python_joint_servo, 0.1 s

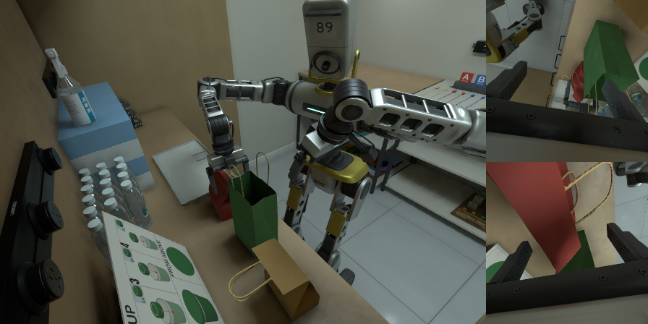R joints 103 33 -100 99 -77 76 -11, 454 -83 1033, 4 17 -98, -96 26 1, 110. L joints 124 55 -97 103 -49 90 -46, 385 175 1196, -6 -38 -92, 99 -14 0, 110. Torso joints 446. Base. Camera 818 458 1574, -50 -64 -57, -74 66 -9
right.servo_j([1.799, 0.579, -1.742, 1.724, -1.349, 1.329, -0.187])
right.gripper.move(0.110)
left.servo_j([2.158, 0.957, -1.689, 1.794, -0.862, 1.576, -0.797])
left.gripper.move(0.110)
torso.move(0.446)
base.move(0.000, 0.000, 0.000)

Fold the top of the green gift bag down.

right.servo_j([1.860, 0.575, -1.692, 1.694, -1.283, 1.410, -0.201])
left.servo_j([2.065, 0.901, -1.687, 1.673, -0.870, 1.521, -0.885])
